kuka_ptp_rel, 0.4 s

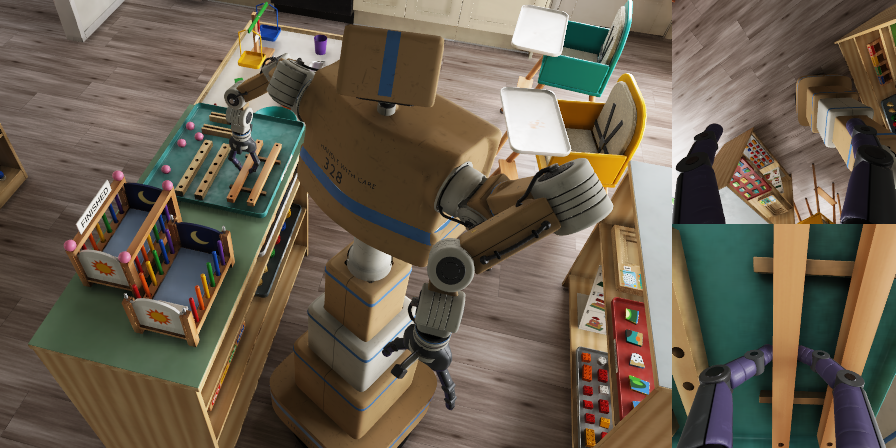R joints 127 139 -147 60 -51 -10 -98, -69 -626 30, 0 0 -100, -50 87 0, 18, tips 0 -17 145, 0 18 146. L joints -18 147 15 119 -47 38 -118, 324 373 453, 0 0 -100, 0 -100 0, 126, tips 0 75 146, 0 -74 147. Torso joints 694. Base. Camera 800 568 1439, -49 -43 -76, -69 72 4

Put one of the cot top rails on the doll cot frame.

R: PTP_REL {A1 -2.85, A2 0.12, A3 2.36, A4 3.76, A5 -1.33, A6 -0.58, A7 2.02}
R: GRIP(2.6)
